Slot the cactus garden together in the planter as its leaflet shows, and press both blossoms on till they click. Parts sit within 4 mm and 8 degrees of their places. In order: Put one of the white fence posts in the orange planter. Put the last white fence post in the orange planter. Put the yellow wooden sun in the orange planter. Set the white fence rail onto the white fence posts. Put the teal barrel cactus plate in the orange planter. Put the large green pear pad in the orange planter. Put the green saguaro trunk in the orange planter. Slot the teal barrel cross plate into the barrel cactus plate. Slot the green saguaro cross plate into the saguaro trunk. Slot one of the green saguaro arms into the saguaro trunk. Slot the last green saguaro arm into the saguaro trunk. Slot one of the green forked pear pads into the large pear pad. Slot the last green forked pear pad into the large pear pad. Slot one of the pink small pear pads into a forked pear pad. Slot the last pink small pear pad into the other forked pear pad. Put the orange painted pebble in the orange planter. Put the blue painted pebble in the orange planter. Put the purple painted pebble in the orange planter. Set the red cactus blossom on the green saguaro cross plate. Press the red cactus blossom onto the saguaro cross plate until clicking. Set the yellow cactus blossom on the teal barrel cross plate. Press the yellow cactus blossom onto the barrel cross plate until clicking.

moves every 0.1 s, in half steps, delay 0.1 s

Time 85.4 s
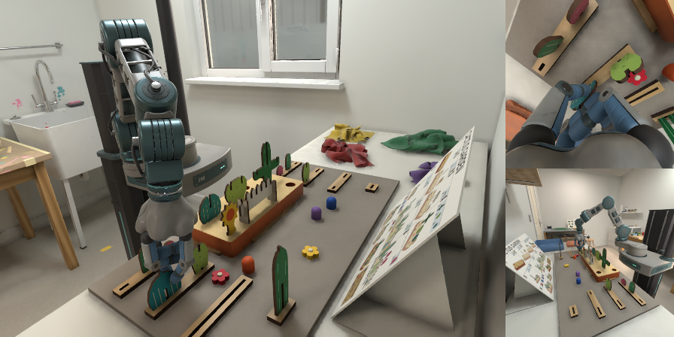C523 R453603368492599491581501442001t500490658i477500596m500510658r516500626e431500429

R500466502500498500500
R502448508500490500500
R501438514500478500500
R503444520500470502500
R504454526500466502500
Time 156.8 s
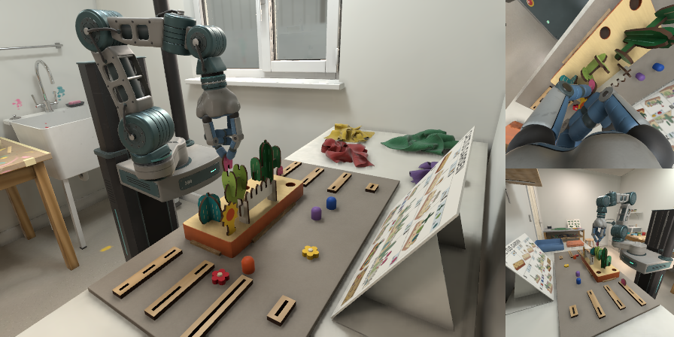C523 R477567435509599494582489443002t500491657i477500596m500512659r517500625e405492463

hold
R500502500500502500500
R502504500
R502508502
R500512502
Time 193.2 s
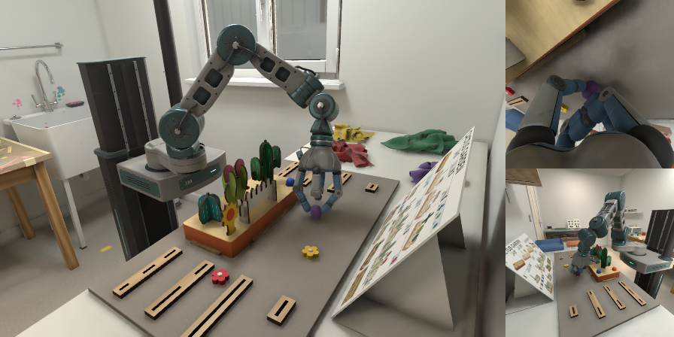C523 R535607431487593465594500465024t500477658i477500596m500520658r517500625e488505465

R493412504500486500500
R484400510500480502500
R477398516500478502500
R470400519500476500500
R462402523498474500500
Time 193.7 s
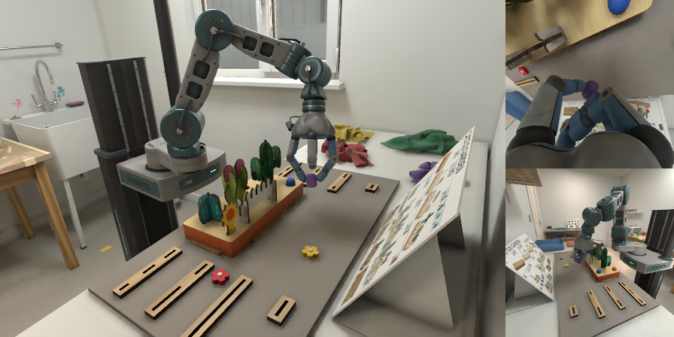C523 R531583433493593464598500480024t500477658i477500596m500520658r517500625e475496467

R451408530498474502500
R443418538498476502500
R432430542498476502500
R423442548500474502500
R415462552500474502500
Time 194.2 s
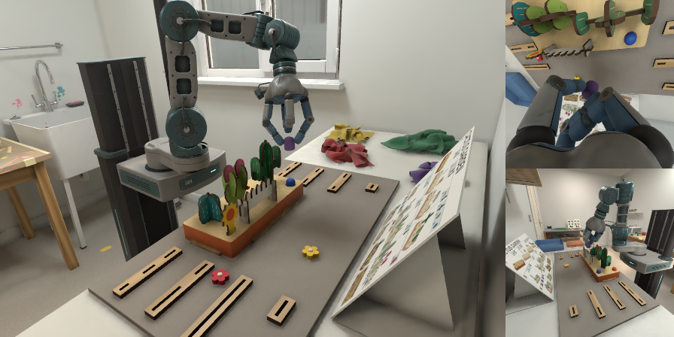C523 R514559444503593462600499507024t500477658i477500596m500520658r517500625e448489468

R412484555498476502500
R412512555498476502500
R418536554501474504500e453520420
R430562543501474504500e468518413
R440580532500476502500e476516423
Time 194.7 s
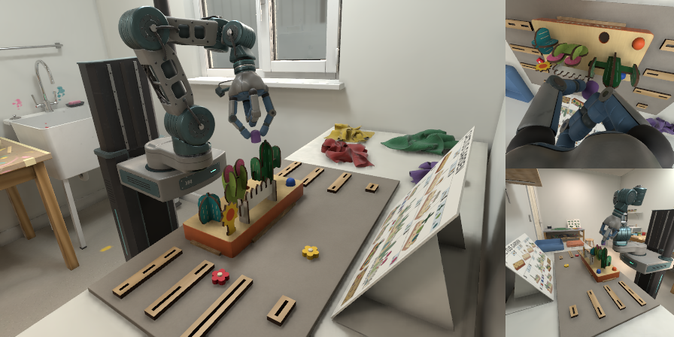C523 R495562457512592463596499528024t500477658i477500596m500520658r517500625e433493455

R460592523500480502500e469500462
R473600514500484502500e460476515
R482604510502490502500e476468555
R489600507e500478564
R497578505e512490551
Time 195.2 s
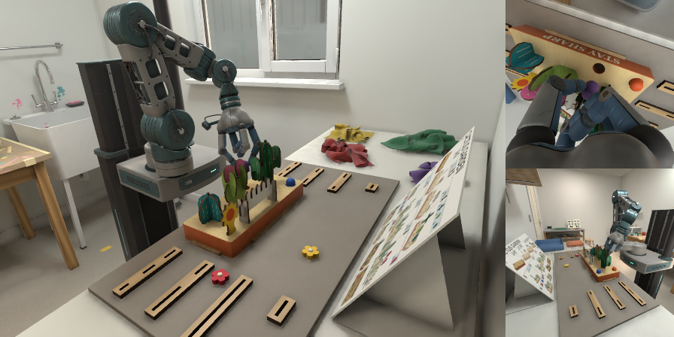C523 R487587461516591463591500541024t500477658i477500596m500520658r517500625e428491451

R498554502506500501500e512498534
R498528500504500501500
hold
R500502500
hold
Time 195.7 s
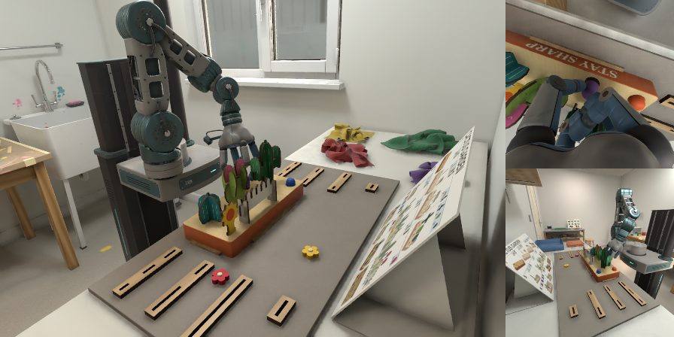C523 R487597461516592465591500541024t500477658i477500596m500520658r517500625e431489460

hold
R498502500
R498504498
R498506498e498502509
R500510500e499502513
R498510500e501502512
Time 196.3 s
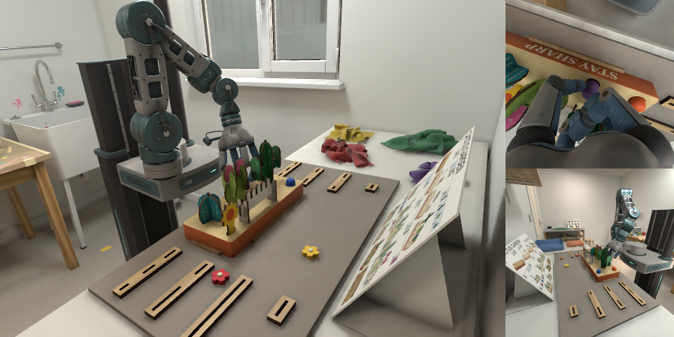C523 R486598461516592465591500542024t500477658i477500596m500520658r517500625e430489460

R500510500e502502508
R500508500e502502508
R500508500t500501498m500501500e502502508
Rt500502498
Rt500502497
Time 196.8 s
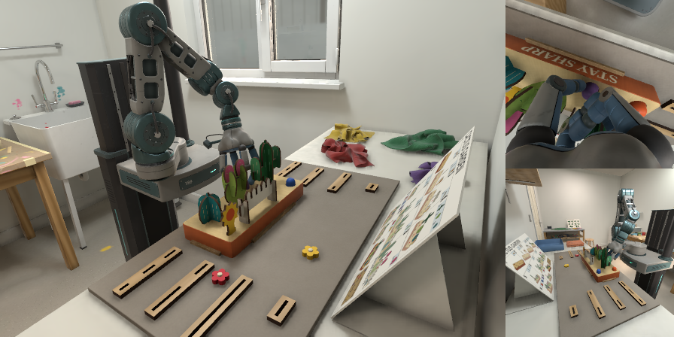C523 R486600461516592465591500542024t500477658i477500596m500520658r517500625e431490463

Rt500503498m500497499
Rm500495499
Rt500491499m500506499
Rt500491498m500506499
Rt500493497
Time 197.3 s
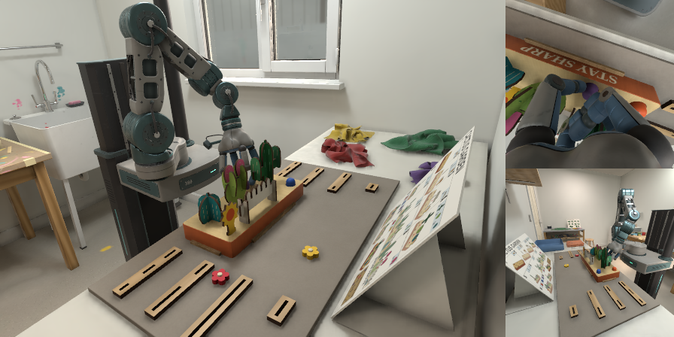C523 R486600461516592465591500542026t500477656i477500596m500522658r517500625e431490463

Rt500494501m500507500
Rt500497503m500506500
hold
Rm500502500
hold
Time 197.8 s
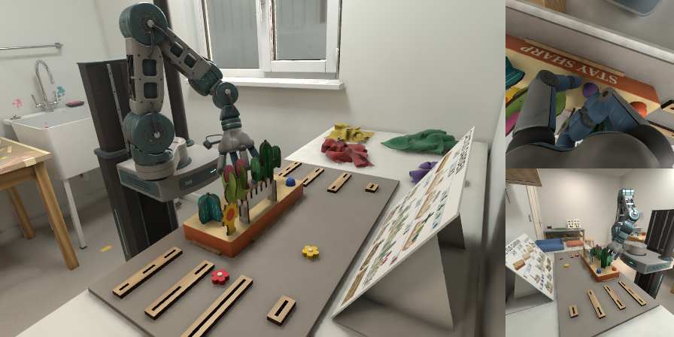C523 R486600461516592465591500542046t500467657i477500596m500532657r517500625e431490463

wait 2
R500480500
R500454500
R500426500e455496475
R500410500
R500408498
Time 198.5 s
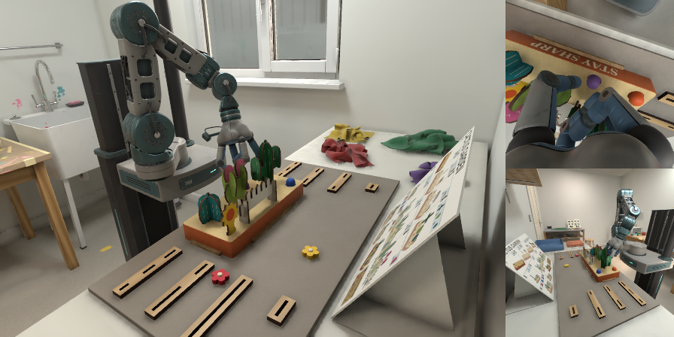C523 R486592461516592465591500542046t500467657i477500596m500532657r517500625e425489459

R502418491
R497432468502498502500
R491444443505496503500
R489460416505494505500
R488474404508492506500
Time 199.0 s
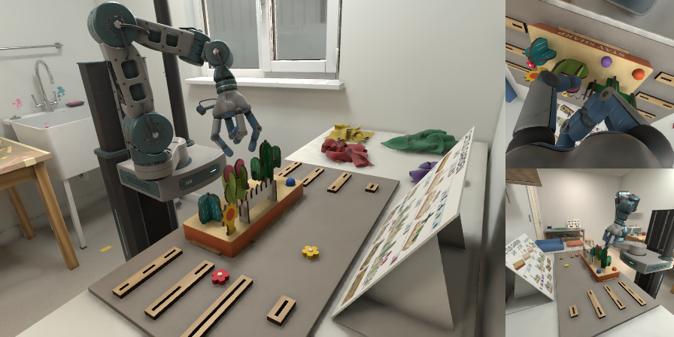C523 R485571455516593468590499543046t500467657i477500596m500532657r517500625e414490452

R487486396510492506500
R484496393510492506500
R486504394508492506500
R488510394508492506500
R486516394510492506500
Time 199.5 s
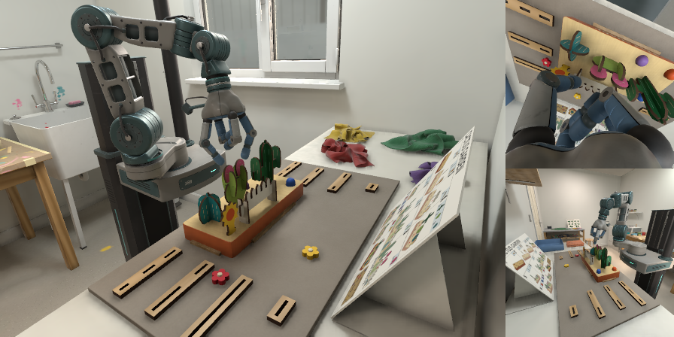C523 R481568428512597477587501550046t500467657i477500596m500532657r517500625e406490459

R485524397510492506500
R485530399510492506500
R487536400510492506500
R488546404510490506500
R489554408510492506500
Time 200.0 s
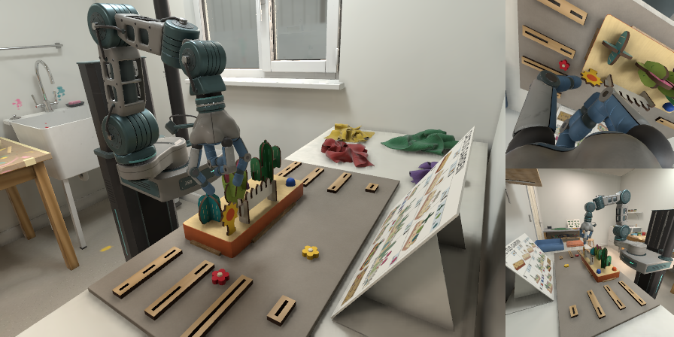C523 R478575401507599488582501557046t500467657i477500596m500532657r517500625e419490452

R489564416510492506500
R491572426507492505500
R494582440507492505500e535542430
R496586456505494505500e533546437
R499578476503496503500
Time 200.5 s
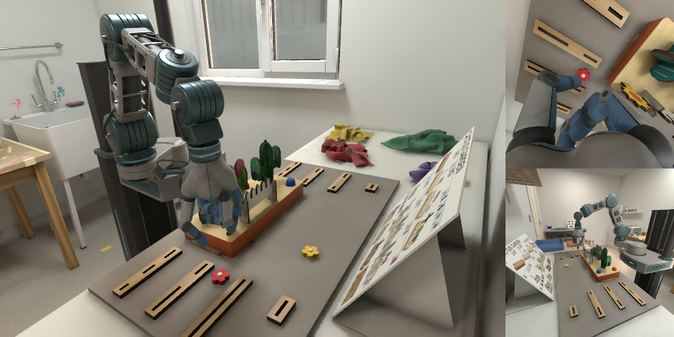C523 R474592380502600498577500563046t500467657i477500596m500532657r517500625e431498433

R502558491500498502500
R502530500
R500510500
hold
hold
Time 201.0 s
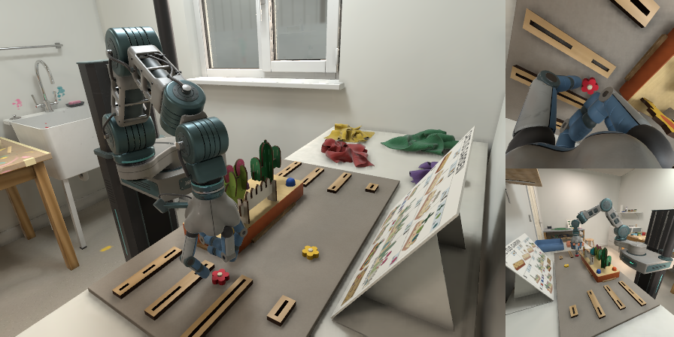C523 R474605377500600500576500565046t500467657i477500596m500532657r517500625e435504426

R500514500
R500528498
R500532498
R500526498
R500516500
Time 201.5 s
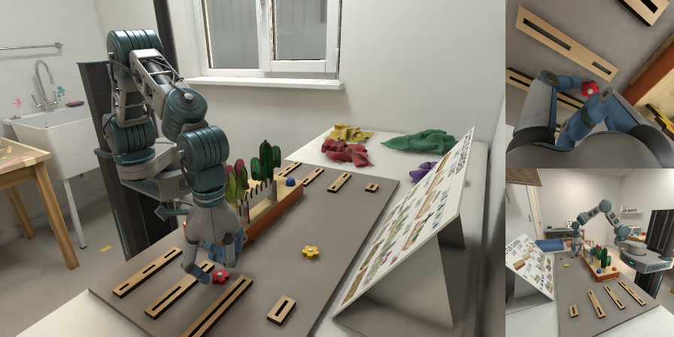C523 R474610376500600500576500565046t500467657i477500596m500532657r517500625e436506424

hold
R500500500
hold
Rt500506500m500495501
hold
Rm500494501
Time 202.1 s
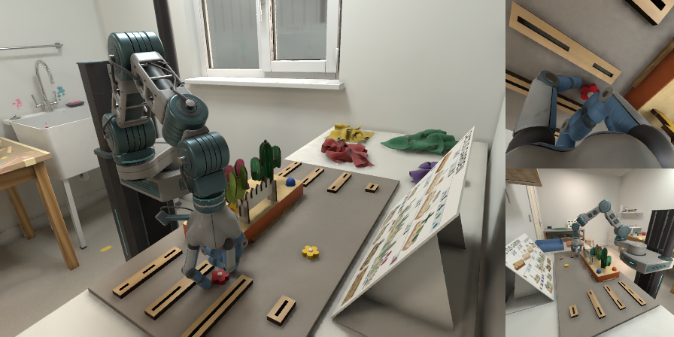C523 R474612376500600500576500565044t500468657i477500596m500532657r517500625e437506424

Rm500493499
Rm500494499
hold
Rt500501500m500495499
Rt500502501m500494499
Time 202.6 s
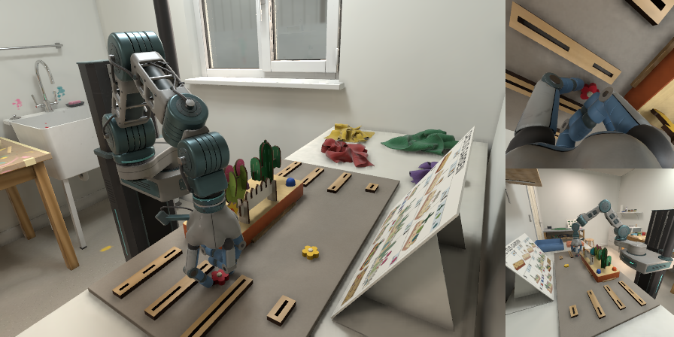C523 R474612376500600500576500565032t500473657i477500596m500524658r517500625e437506424

Rt500503501m500492499
Rt500505500m500492498
Rm500491497
Rt500506497m500492496
hold
R500498500
R500484500
R500464500500502500500
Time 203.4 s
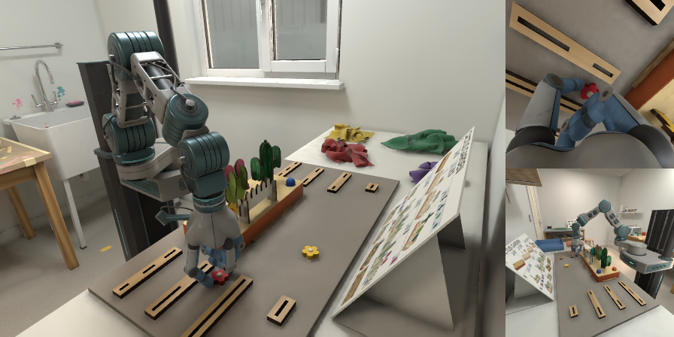C523 R474612376500600500576500565030t500474658i477500596m500523658r517500625e437506424

R503436505500506500500
R505418513500512500500
R510416524500520500500
R512424534502530500500
R514436544502536500500
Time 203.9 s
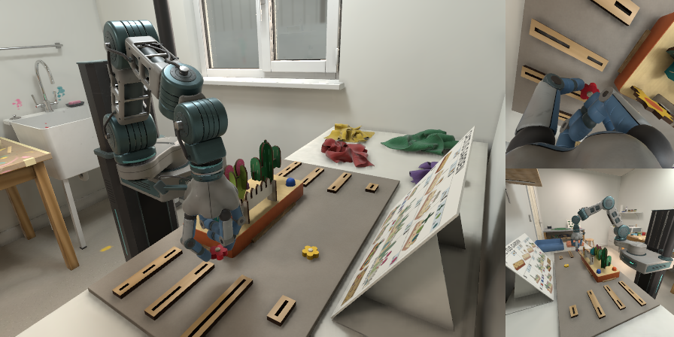C523 R475595379500600499582500558030t500474658i477500596m500523658r517500625e433500431

R515444550500538502500
R519450555500538502500
R521454557502538500500
R522458559502536500500
R522462561502536502500
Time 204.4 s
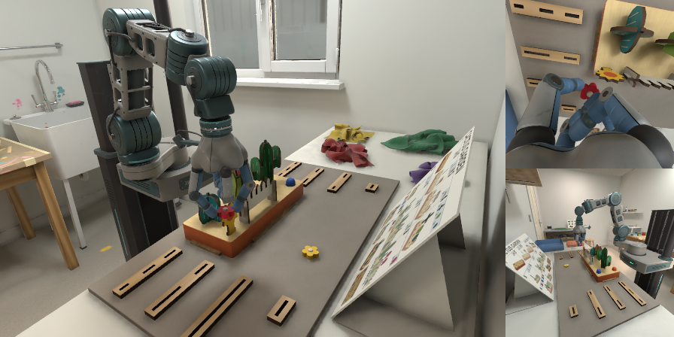C523 R479580392500600499596500527030t500474658i477500596m500523658r517500625e430494441

R523466565500538502500
R523470566500538500500
R523470566500538500500
R523472566502536500500
R524476568502536500500
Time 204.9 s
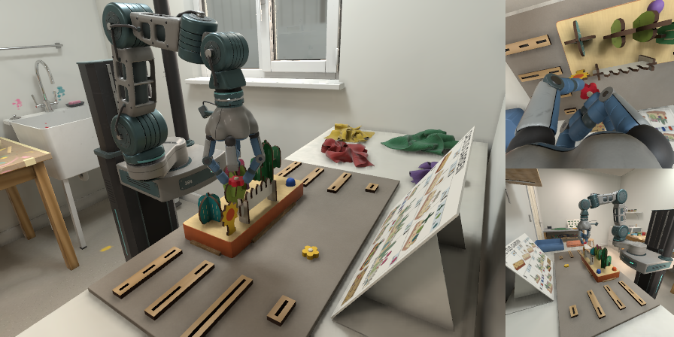C523 R485571409500600499600500493030t500474658i477500596m500523658r517500625e428490451

R524478568500538500500e491498514
R524478568500538500500
R524480568502538500500
R526482570502538500500
R526484570502536500500
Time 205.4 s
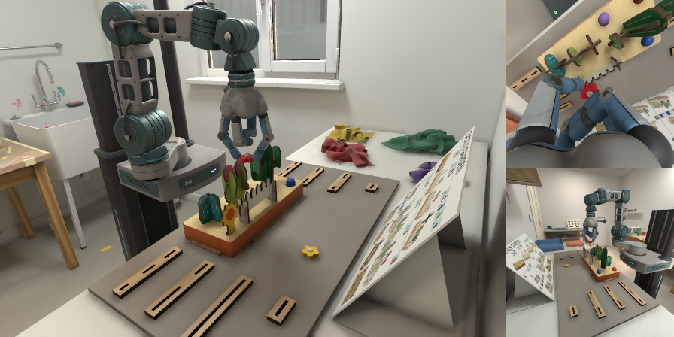C523 R492565428500600499591500459030t500474658i477500596m500523658r517500625e426489455

R524486570502536500500
R524488570500538500500
R525490572500538502500
R525492572502536500500
R527494572502530500500
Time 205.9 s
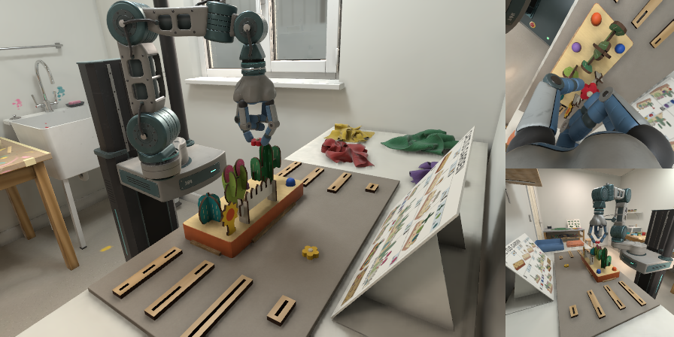C523 R499561447499600499572500431030t500474658i477500596m500523658r517500625e428489458

R524500570500522500500
R518510551
R510516524
R502512508502500500500
hold
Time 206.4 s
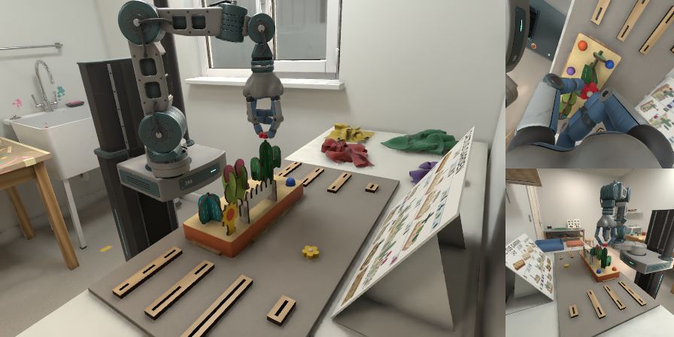C523 R504562461499600499560499420030t500474658i477500596m500523658r517500625e432489459

hold
hold
hold
R500502498502496500500
R499504496502492500500
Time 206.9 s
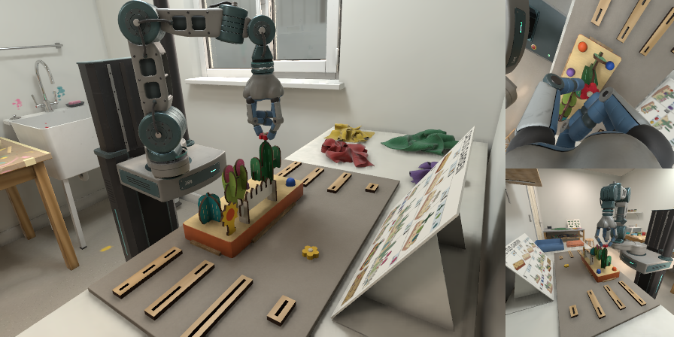C523 R504563462499600499560500420030t500474658i477500596m500523658r517500625e432489459

R500508498502492500500
R500510500
R500512500
R498512498
hold
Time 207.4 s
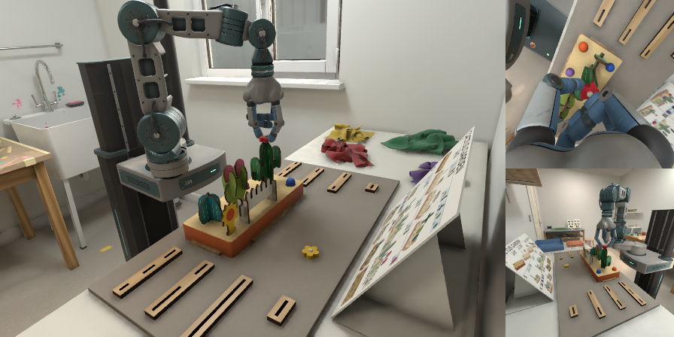C523 R504565461500600501564501423030t500474658i477500596m500523658r517500625e432489459

R500502500
hold
hold
R500500500
hold
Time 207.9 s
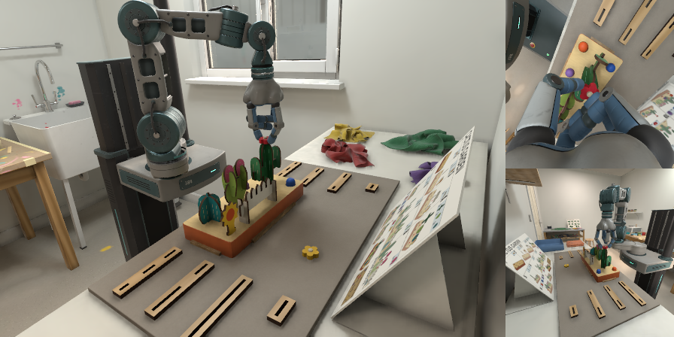C523 R504566461500600501564501423030t500474658i477500596m500523658r517500625e432489459

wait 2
Rt500493500m500506499
Rt500489499
Rt500489499
Rt500496500m500506500
Rt500503500m500503500
Rt500506500
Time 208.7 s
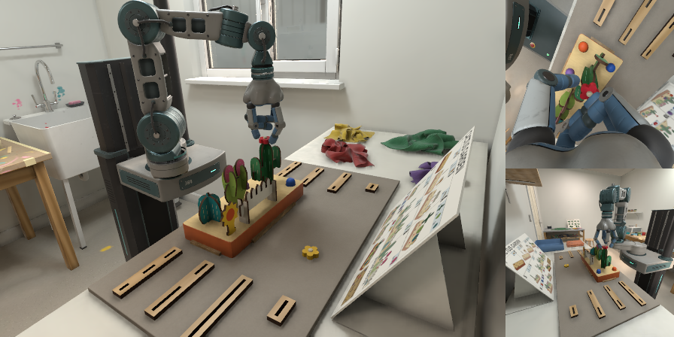C523 R504566461500600501564501423046t500463657i477500596m500529657r517500625e432489459

Rt500505500
hold
hold
hold
R498484502498500500500
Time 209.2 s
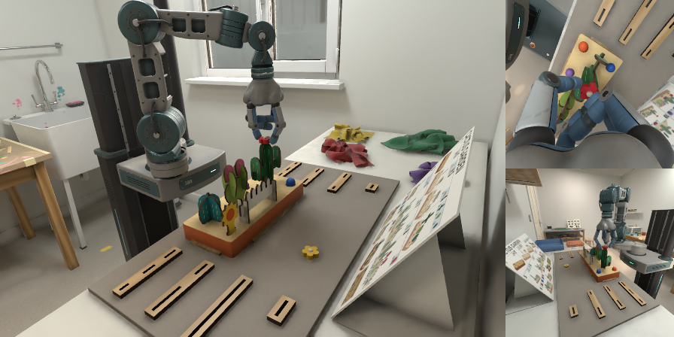C523 R504566461500600501564501423042t500469657i477500596m500530657r517500625e432489459

R498470502
R498476502
hold
hold
hold
Rt500508502m500495501
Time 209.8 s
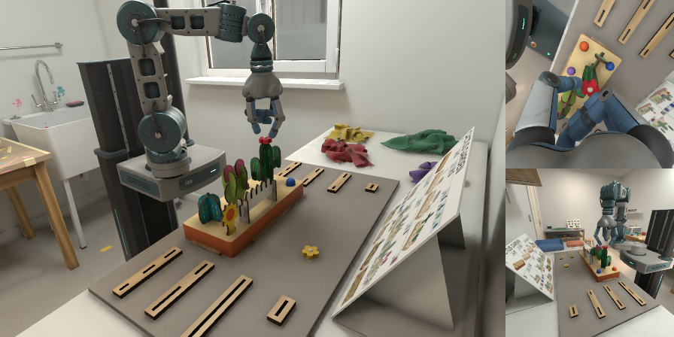C523 R503562462500600500564500423042t500469657i477500596m500530657r517500625e432489459

hold
Rt500508502m500495501
Rt500510500m500494500
Rt500511498m500494500
Rt500513497m500494500
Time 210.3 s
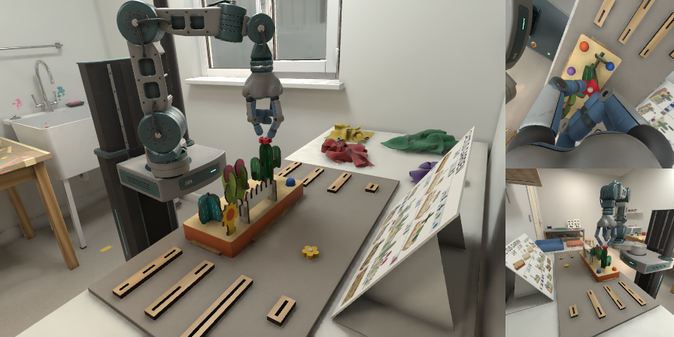C523 R503562462499600500564500423021t500483659i477500596m500523658r517500625e432489459

Rm500494500
Rm500494500
Rm500493499
Rm500492498
Rm500491497
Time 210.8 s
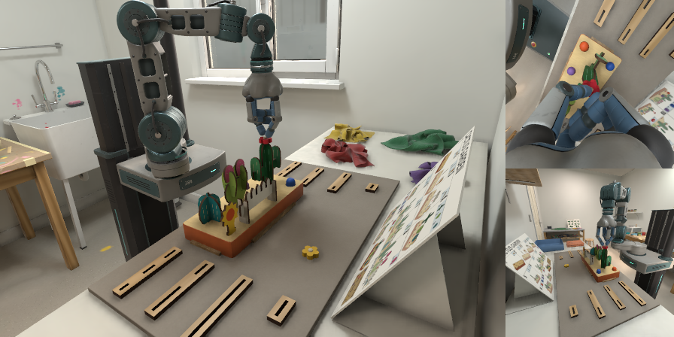C523 R503562462499600500563500423004t500492657i477500596m500515658r517500625e432489459

Rm500492497
Rm500494498
R500504500
R500508500
R500512500
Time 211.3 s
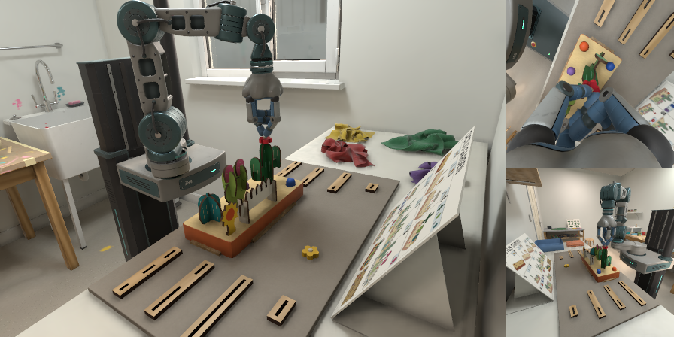C523 R503563462499600500563500423000t500491657i477500596m500508656r517500625e432489459

R500512500
R500512500
R500516500t500502499m500496497
R500520500m500495497
R502524498t500503500m500492496
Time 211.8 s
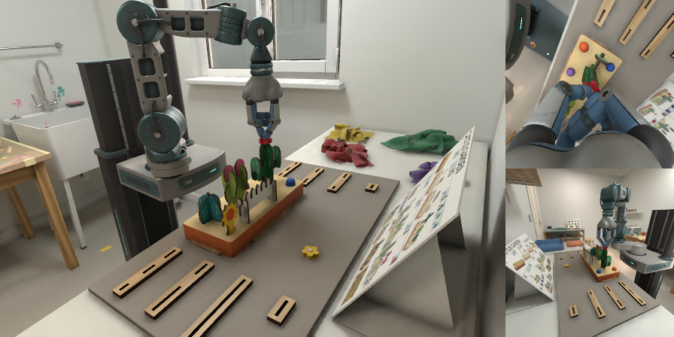C523 R503564462500600500564500423000t500492656i477500596m500508655r517500625e432489459

R502500498m500491496
Rt500503501
Rt500502500m500493497
Rt500501499m500497498
Rt500500499m500497498
